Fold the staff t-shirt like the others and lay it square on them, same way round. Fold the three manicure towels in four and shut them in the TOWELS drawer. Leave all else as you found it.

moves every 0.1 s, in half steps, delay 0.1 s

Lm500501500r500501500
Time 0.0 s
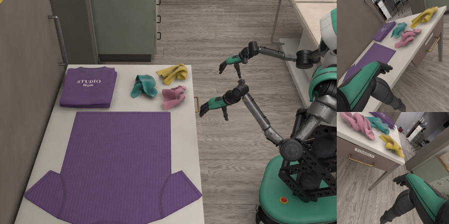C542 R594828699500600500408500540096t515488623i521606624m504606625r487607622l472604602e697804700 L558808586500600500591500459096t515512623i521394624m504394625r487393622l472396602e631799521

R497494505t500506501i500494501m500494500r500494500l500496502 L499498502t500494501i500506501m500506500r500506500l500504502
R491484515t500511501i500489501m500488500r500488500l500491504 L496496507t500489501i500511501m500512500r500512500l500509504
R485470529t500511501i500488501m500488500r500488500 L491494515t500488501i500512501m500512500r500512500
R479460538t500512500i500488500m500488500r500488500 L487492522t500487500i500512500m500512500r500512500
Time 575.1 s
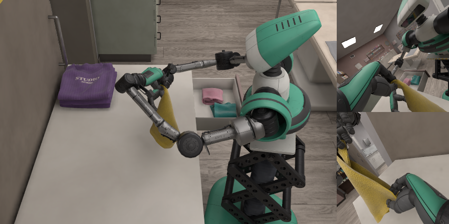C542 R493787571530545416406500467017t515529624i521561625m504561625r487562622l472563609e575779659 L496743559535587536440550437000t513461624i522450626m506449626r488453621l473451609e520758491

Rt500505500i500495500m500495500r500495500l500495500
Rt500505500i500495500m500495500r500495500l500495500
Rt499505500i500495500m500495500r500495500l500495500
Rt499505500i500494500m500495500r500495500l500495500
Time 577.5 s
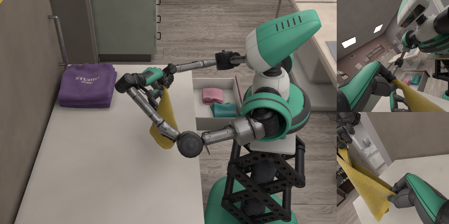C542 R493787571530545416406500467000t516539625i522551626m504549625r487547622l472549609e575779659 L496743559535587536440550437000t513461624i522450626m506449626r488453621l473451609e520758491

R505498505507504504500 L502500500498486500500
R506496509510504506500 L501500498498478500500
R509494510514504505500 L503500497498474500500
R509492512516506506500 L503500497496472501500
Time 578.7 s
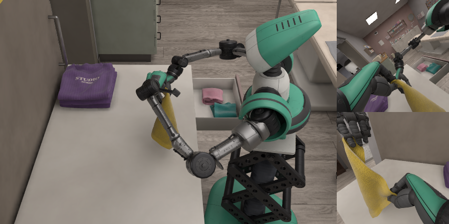C542 R498783579513570430403496477000t516539625i522551626m504549625r487547622l472549609e579768669 L496745558510590543482544412000t514461624i522450626m506449626r488453621l473451609e529764471

R509486512516504506500 L503506495496470501500
R511486512516504506500 L503506495496470501500
R510486514516506506500 L501506496496470501500e524488463
R510484514516506506500e505476513 L501506498496472501500
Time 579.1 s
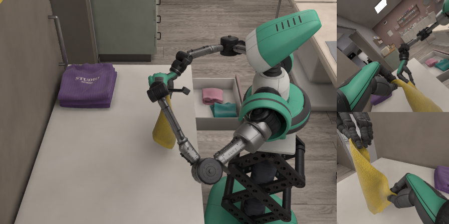C542 R499781582507578438402494481000t516539625i522551626m504549625r487547622l472549609e581764672 L496747557500591542502542409000t514460624i522450626m506450626r488453621l473451609e534764464

R510484514516506506500e505476511 L501508498496472501500
R510484514517506508500e504478509 L501508498498470499500
R510482514519508510500 L501508496495470497500
R510482514521508509500 L501508496495472497500
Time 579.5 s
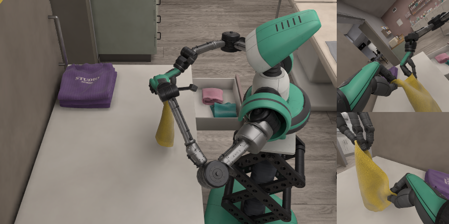C542 R501778585500585448402491485000t516539625i522551626m504549625r487547622l472549609e582760674 L496749556492592538522539411000t514460624i522450626m506450626r488453621l473451609e539761457

R510480514520508507500 L499508496495472497500
R510480514518508508500 L500512498495470497500
R510478514519508510500 L501512496495470497500
R510476514521508509500 L501514496495472497500
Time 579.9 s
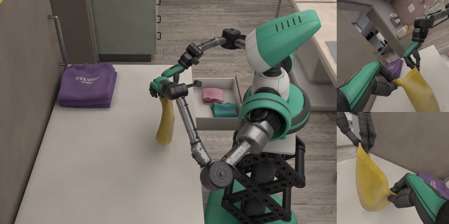C542 R503774589492592461402486489000t516540625i522551626m504549625r487547622l472549609e582756675 L495751555486594532542535416000t514460624i522449626m506450626r488453621l473451609e541759454

R510474514520508507500 L501514496495472497500
R510474514520506507500 L499514496495470497500
R510474514520506507500 L499516496495470497500
R510474514519508510500 L499516496495470497500
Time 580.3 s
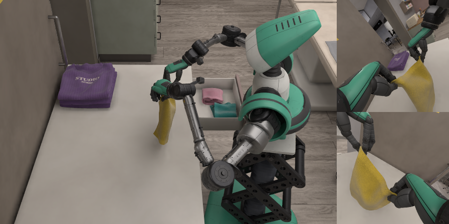C542 R505769593484596477402482492000t516540625i522551626m504549625r487547622l472549609e581751675 L495754554482595526560532426000t514460624i522449626m506450626r488453621l473451609e542757453

R512472514519508510500 L500518494495472497500
R510470516520508507500 L500518494495472497500
R510470516520508507500 L499516496495472497500
R507476513516506506500 L499514496495476497500
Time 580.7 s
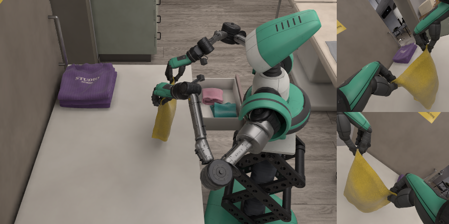C542 R506763597477597492403477495000t516540625i522551626m504549625r487547622l472549609e579747675 L495758552479596518574528439000t514460624i522449626m506450625r488453621l473451609e541757454

R506484509512504505500 L500510498495484497500
L500504498498492499500
hold
R500498500
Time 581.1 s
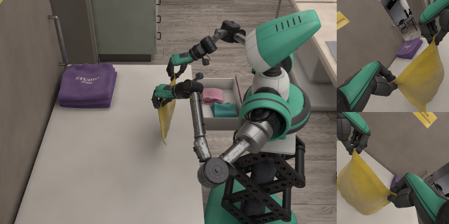C542 R507760599474597499404474495000t516540625i522552626m504549625r487547622l472549609e579744674 L494760552478597514581526447000t514460624i522449626m506450625r488453621l473451609e539758456

hold
hold
hold
hold
